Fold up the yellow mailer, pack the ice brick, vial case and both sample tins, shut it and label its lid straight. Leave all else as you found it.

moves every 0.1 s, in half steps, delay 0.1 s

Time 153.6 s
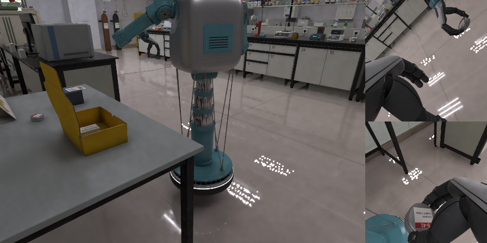C524 R529599721503576435415536539046t516515624i522576625m504576626e603553698 L445569712500600500431500428073t515497625i521409626m504409626e409531629

R473468515528476511500 L504508484500508500500
R473468515528476511500 L504508484498506499500
R473468513528476511500 L504508484498506499500
R473466513530478512500 L504508484500508500500
R473466513530478512500 L504508484500508500500
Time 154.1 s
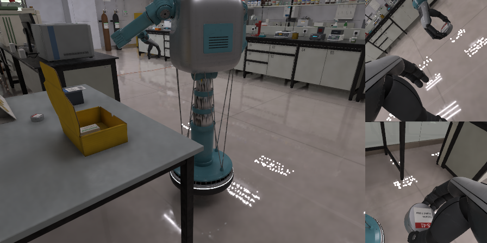C524 R522591726506591459405518525046t516515624i522576625m504576626e601551701 L447571708501600500426500433073t515497625i521409626m504409626e408531626

R473464513529476509500 L506510485500508500500
R474462511529476509500 L506510485500506500500
R474462511529476509500 L504508484500506500500
R477462510531478510500 L504506484500506500500
R477464508529480509500 L504508484500506500500
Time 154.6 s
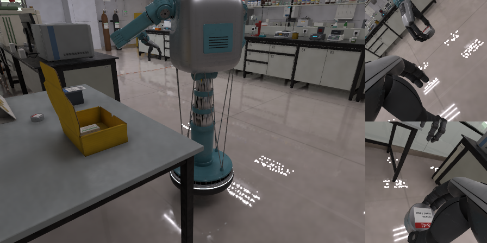C524 R515582731503599486400505507046t516515624i522576625m504576626e599549705 L448573704500600500422500438073t515497625i521409626m504409626e408531623

R487478506517486505500
R495492502 L501502496500502500500
L500500500
hold
hold
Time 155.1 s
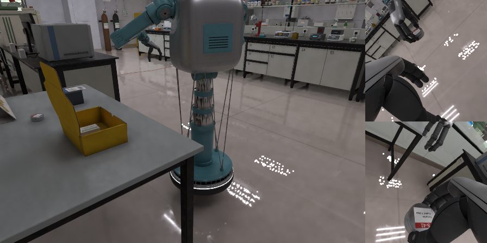C524 R512577733500600500400500497046t516515624i522576625m504576626e598548707 L448574702500600500420500440073t515497625i521409626m504409626e407531622

B500501502
B501503508
B501506514
B501509520
B502511525
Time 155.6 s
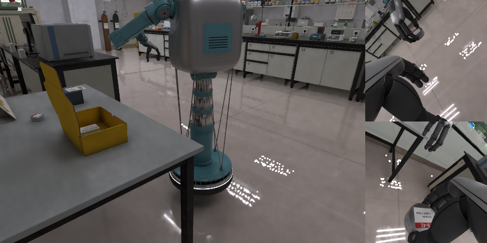C524 R507577732500600499400500494046t516515624i522576625m504576626e595548708 L444574699500600500422500438073t515497625i521409626m504409626e406531619

B502513531
B502515536
B502517541
B503519546
B503521551
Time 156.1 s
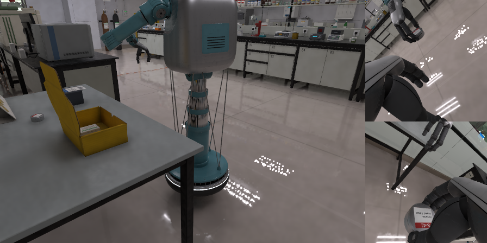C524 R485577725500600500402500481046t516515624i522576625m504576626e576548713 L427574684500600500431500428073t515497625i521409626m504409626e401531601

B503523556
B503525560
B503527564
B504528568
B504529571
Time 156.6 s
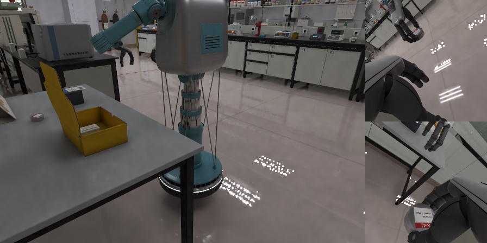C524 R450577708500600500409500459046t516515624i522576625m504576626e544548717 L404574655500600500449500414073t515497625i521409626m504409626e397531569

B504531574
B503532576
R500498497501500502500 B503533579
B504534581
B504535582
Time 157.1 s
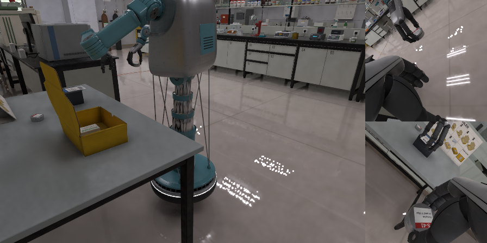C524 R414577675500600500424500435046t516515624i522576625m504576626e501548711 L384574611500600500476500403073t515497625i521409626m504409626e402531527

B504535583
B503535584
B503535585
B504535585
B504535584
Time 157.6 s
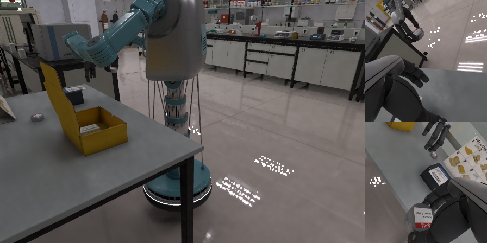C524 R386577628500600500449500414046t516515624i522576625m504576626e457548690 L378574558500600500508500400073t515497625i521409626m504409626e421531485

B504535583
B504534582
B504534581
B503533579
B503532576
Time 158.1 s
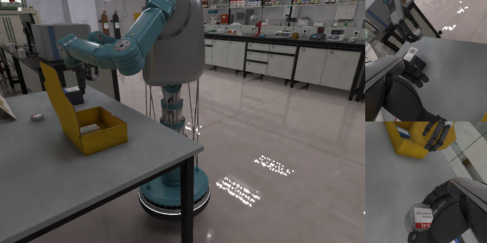C524 R374577576500600500478500402046t516515624i522576625m504576626e423548657 L389574507500600500539500408073t515497625i521409626m504409626e453531450

B503530573
B504529570
B504528567
B504527564
B503525560
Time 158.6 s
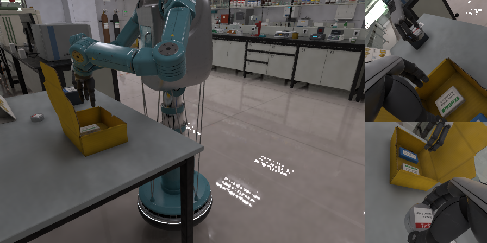C524 R378577530500600500505500400046t516515624i522576625m504576626e402548620 L410574467500600500562500422073t515497625i521409626m504409626e488531430

B503523555
Rt503527494i498483496 B503521550
B502519546
B502517541
B502514535
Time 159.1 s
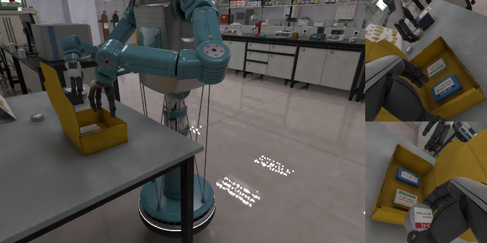C524 R389577498500600500525500403046t517515624i521576625m504575626e394548590 L433574443500600500576500435073t515497625i521409626m504409626e518531422

B502512530
B502510525
B502508519
R500500500 B501506513
B500503507
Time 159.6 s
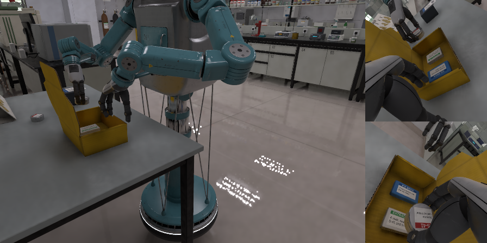C524 R396577483500600500534500406046t517515624i521576625m504575626e393548574 L445574433500600500582500443073t515497625i521409626m504409626e533531420

hold
hold
Rt500527494i499483497
hold
hold
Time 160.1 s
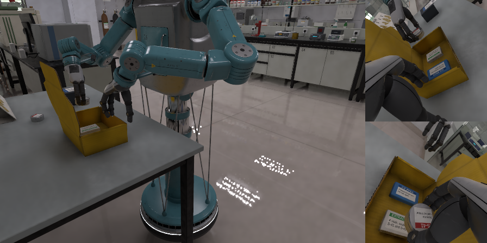C524 R397577482500600500535500406046t516515624i521576625m504575626e393548572 L446574432500600500583500444073t515497625i521409626m504409626e535531420

hold
R507542482507500480500 L490500502500502500500
R513582463514502462500 L483500504500504500500
R511596465513502463500 L486502501
R507586480508502478500
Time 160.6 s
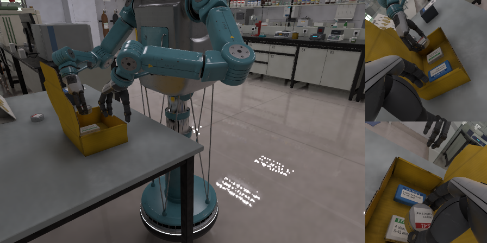C524 R399588478517598506534500406046t516515624i521576625m504575626e395549567 L444574433500600500582500442073t515497625i521409626m504409626e533532420

R505572494503502490500
R503554500
R500530500500500500500
R500510500
hold
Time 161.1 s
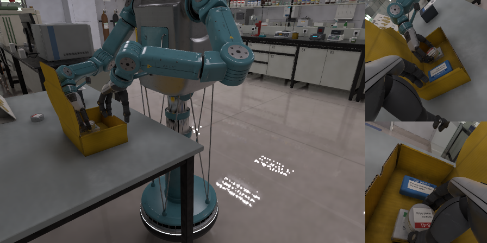C524 R400602476525597509534500406046t516515624i521576625m504575625e399552561 L444574433500600500582500442073t515497625i521409626m504409626e532532420

hold
Rt500521497i499487498m501491498
Rt500507499i500496499m500497499
Rt500499500i500501500m500501500
Rt500499500m500501500
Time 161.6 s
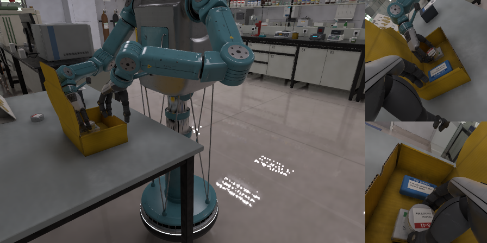C524 R400602476524597508534500406048t516514624i521576625m504576625e399552561 L444574433500600500582500442073t515497625i521409626m504409626e532532420

Rt500499500i500502500m500502500
Rt500499500i500502500m500502500
Rt500495500i500506500m500507500
Rt500491500i500510500m500511500
Rt499491500i500511500m500511500
Rt499495500
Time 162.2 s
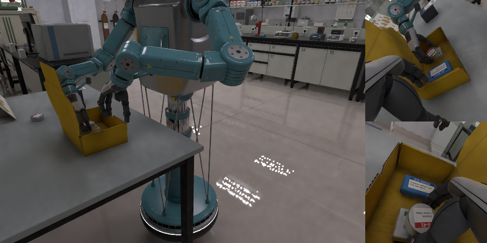C524 R400602476524597509534500406065t516506624i521586626m504586625e399552561 L444574433500600500582500442073t515497625i521409626m504409626e532532420

hold
hold
R498498499
R498486499
R500468500
R500428500
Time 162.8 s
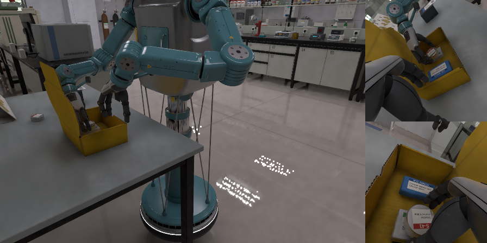C524 R400600476524597509534500406073t515503624i521591626m504590625e399551561 L444574433500600500582500442073t515497625i521409626m504409626e532532420

R498396506500502503500
R484400531500508506500
R471426562499510507500
R456468592498510509500
R445502605498512509500
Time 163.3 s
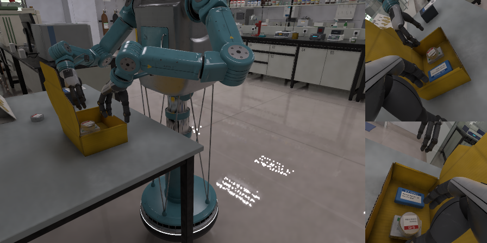C524 R395579485520598506529500404073t515503624i521591626m504590625e393548569 L444574433500600500582500442073t515497625i521409626m504409626e532532420

R432522602498512509500
R419528589499512510500
R404528570499510510500
R391528551498510509500
R382526534499510507500
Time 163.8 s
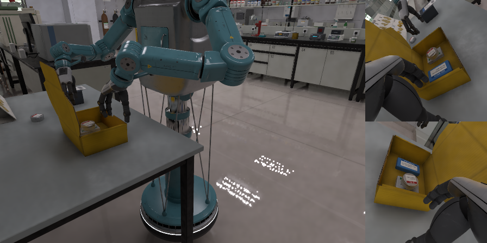C524 R374584508512599503518501402073t515503624i521591626m504590625e391543593 L444574433500600500582500442073t515497625i521409626m504409626e532532420

R378522523501510508500
R376520513499510510500
R377522509498508509500
R381522504498508509500
R391526502499510510500
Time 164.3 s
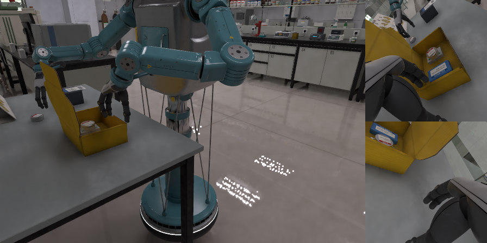C524 R341591513506600500510500400073t515503624i521591626m504590625e386539586 L444574433500600500582500442073t515497625i521409626m504409626e532532420

R426542500501508508500
R463554500502506507500
R487540500500504506500
hold
hold
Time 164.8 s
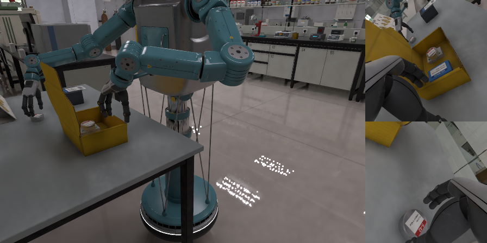C524 R327600514501600500504500400073t515503624i521591626m504590625e382536573 L444574433500600500582500442073t515497625i521409626m504409626e532532420

hold
hold
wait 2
R498500499
hold
hold
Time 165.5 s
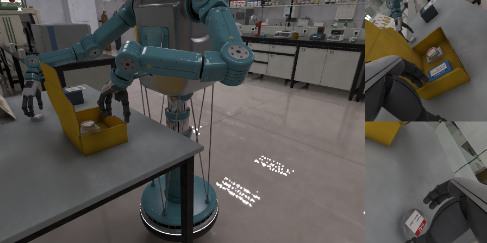C524 R327600513500600500504500400073t515503624i521591626m504590625e382536573 L444574433500600500582500442073t515497625i521409626m504409626e532532420

hold
R500516497t500495500i500505500m500506500
R497534495
R497538495m500504500
R500530497
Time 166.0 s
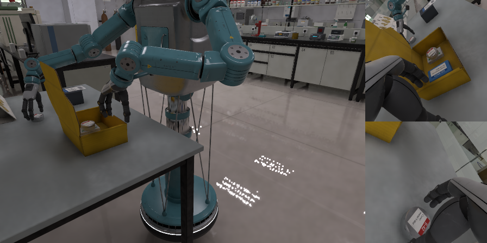C524 R327605513500600500504500400082t515498624i521595626m504595625e382535569 L444574433500600500582500442073t515497625i521409626m504409626e532532420

R500516500
hold
hold
hold
Rt500505500i500496500m500495500
hold
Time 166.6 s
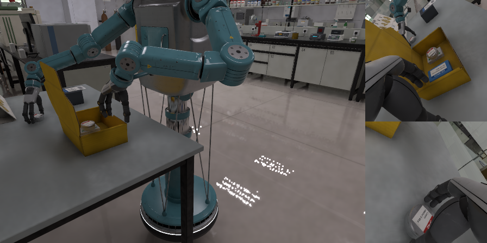C524 R327608512500600500504500400083t515498624i521596626m504596625e382535565 L444574433500600500582500442073t515497625i521409626m504409626e532532420

Rt500505500i500496500m500495500
Rt500504500i500496500m500495500
Rt500504500i500496500m500495500
Rt500504500i500496500m500495500
Rt500504500i500496500m500495500
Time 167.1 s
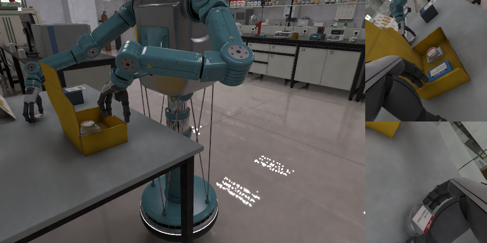C524 R327608513500600500504500400068t515505624i521588626m504587625e382535565 L444574433500600500582500442073t515497625i521409626m504409626e532532420

Rt500504500i500496500m500495500
Rt500504500i500496500m500495500
Rt500504500i500495500m500495500
Rt500504500i500495500m500495500
Rt500504500i500495500m500495500
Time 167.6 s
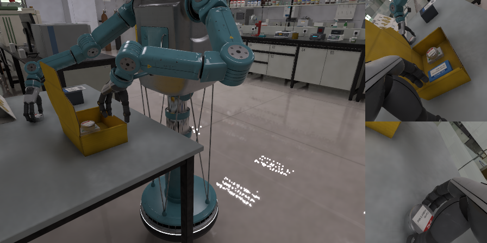C524 R327608513500600500504500400055t515511624i521582626m504579626e382535566 L444574433500600500582500442073t515497625i521409626m504409626e532532420

Rt500504500i500495500m500495500
Rt500499500i500495500m500499500
Rt500499500i500495500
Rt500506499i500497499m500497499
Rt501518498i500492499m500494499
Rt502527495i499486497m500491498
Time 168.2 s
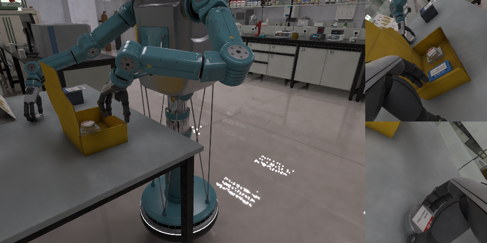C524 R327608513500600500504500400049t515512624i521576626m504576625e382535565 L444574433500600500582500442073t515497625i521409626m504409626e532532420

Rt502527495i499484497
Rt502527494i499482496m500489497
hold
R500494500m501489497
R500480500
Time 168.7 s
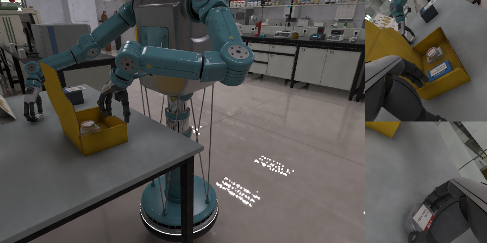C524 R327608513500600500504500400045t515515624i521576625m503575625e382535565 L444574433500600500582500442073t515497625i521409626m504409626e532532420

R509462502
R526444506500498500500
R543434508500496500500
R571444513
R599460516498496499500
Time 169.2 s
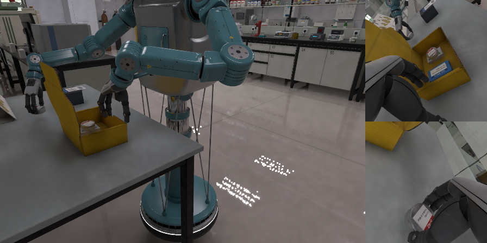C524 R332596514499600500505500400045t516515624i521576625m504575625e384538579 L444574433500600500582500442073t515497625i521409626m504409626e532532420

R619468517498494499500
R626470512
R627472492500496497500
R624472469500496497500
R615474445500496497500
